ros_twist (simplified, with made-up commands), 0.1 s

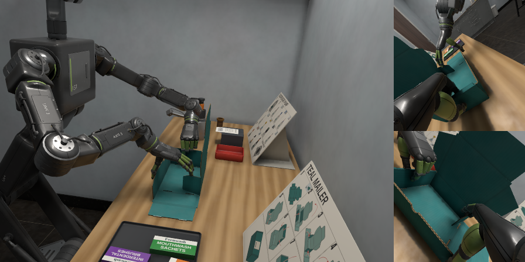R 470 -85 866, 16 5 -99, 94 30 17, 96, tips 15 -20 119, 21 113 121, 4 113 121, -12 112 118, -28 110 99. L 483 128 850, 3 -17 -99, -4 99 -17, 2, tips 16 -31 123, 17 -51 121, 7 -46 59, -10 -43 56, -22 -42 51. Base. Camera 634 -1111 1394, -8 94 -32, 99 12 8

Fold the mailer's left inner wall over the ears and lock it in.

right_twist: {linear: {x: 0.014, y: 0.003, z: 0.000}, angular: {x: 0.00, y: 0.00, z: 0.00}}
right_gripper: {position: 0.096}
right_thumb: {thumb_x: 0.000, thumb_y: 0.000, thumb_z: 0.000}
right_index: {index_x: 0.000, index_y: 0.000, index_z: 0.000}
right_middle: {middle_x: 0.000, middle_y: 0.000, middle_z: 0.000}
right_ring: {ring_x: -0.001, ring_y: 0.002, ring_z: -0.011}
right_little: {little_x: 0.000, little_y: 0.000, little_z: 0.000}
left_twist: {linear: {x: -0.001, y: 0.002, z: 0.012}, angular: {x: 0.00, y: 0.00, z: 0.00}}
left_gripper: {position: 0.000}
left_thumb: {thumb_x: -0.011, thumb_y: 0.019, thumb_z: 0.000}
left_index: {index_x: -0.011, index_y: -0.016, index_z: 0.001}
left_middle: {middle_x: 0.000, middle_y: 0.000, middle_z: 0.000}
left_ring: {ring_x: 0.000, ring_y: 0.000, ring_z: 0.000}
left_little: {little_x: 0.000, little_y: 0.000, little_z: 0.000}
cmd_vel: {linear: {x: 0.000, y: 0.000}, angular: {z: 0.00}}
